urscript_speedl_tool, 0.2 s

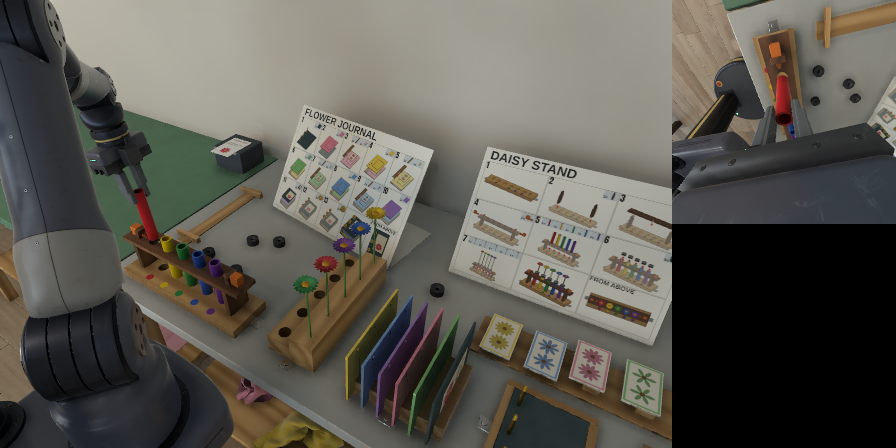R -430 498 783, 12 99 -7, 47 0 88, 23. Base. Camera 727, -1 60 80, 100 2 0

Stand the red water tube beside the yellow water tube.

speedl(in_tool([0.001, 0.000, 0.009, -0.01, 0.02, 0.00]), a=5)
rq_move(209)
set_base([0.000, 0.000, 0.00])
